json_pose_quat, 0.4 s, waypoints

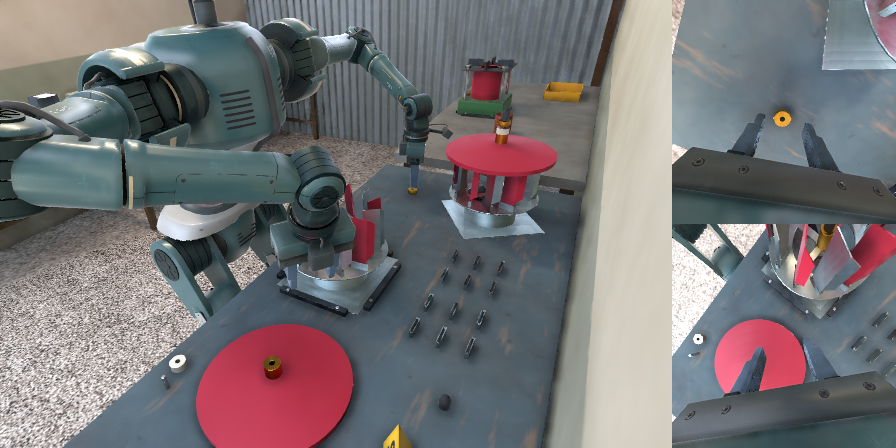R 355 -195 162, -26 21 -94, 62 79 0, 52. L 295 422 51, 0 0 -100, 34 -94 0, 52. Base. Camera 663 -596 561, -46 72 -52, 86 51 -6
{"right": {"position": [0.355, -0.195, 0.162], "rotation": [0.160, -0.320, -0.932, -0.056], "gripper": 0.052}, "left": {"position": [0.295, 0.422, 0.051], "rotation": [0.001, -0.985, -0.171, 0.000], "gripper": 0.052}, "base": [0.000, 0.000, 0.000]}

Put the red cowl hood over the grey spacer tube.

{"right": {"position": [0.341, -0.299, 0.091], "rotation": [0.214, -0.410, -0.881, -0.103]}}
